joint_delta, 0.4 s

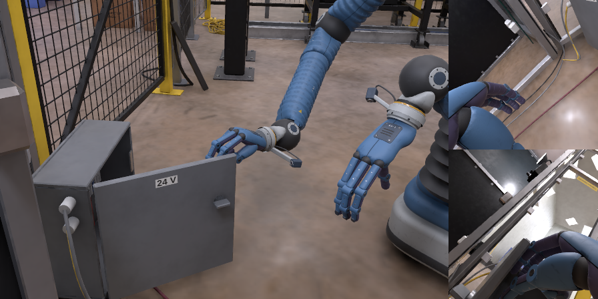R joints 13 44 -29 96 -93 -40 133, 704 -419 308, 86 -5 -52, 52 -2 86, 25, tips 15 21 145, 24 61 143, 6 61 143, -9 32 70. L joints 30 3 -41 110 -15 -88 39, 628 -76 383, 0 0 -100, -100 0 0, 116, tips 15 27 139, 23 -111 142, 6 -111 142, -11 -112 137. Torso joints 107. Camera 1282 273 837, -58 -67 -46, -76 65 2

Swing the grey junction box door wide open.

R524437493515558532382500t500499500m500501500r500500499
